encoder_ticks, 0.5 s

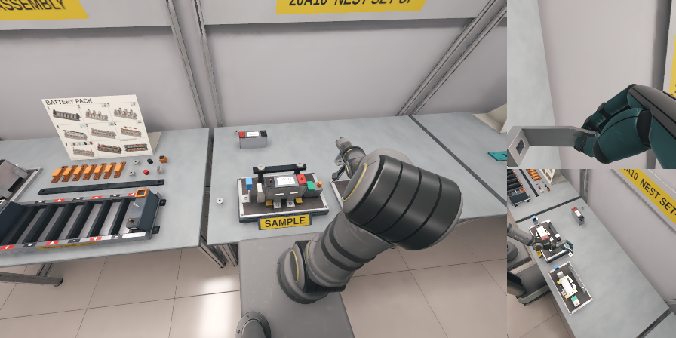R joints 4 1 -37 135 -39 -29 -14, 445 -256 204, 39 -59 -70, 92 23 32, 0, tips 13 33 104, 16 44 104, 4 45 105. Torso joints 576. Base. Head -6 53. Camera 13 151 691, 60 -6 -80, -10 -100 0
2089,2059,1633,3582,1599,1722,1891,0,13,33,104,16,44,104,4,45,105,576,0,0,2048,1984,2648

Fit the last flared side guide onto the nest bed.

2224,2028,1497,3594,1326,1652,2040,0,14,49,97,17,34,99,4,40,103,576,0,0,2048,1984,2648
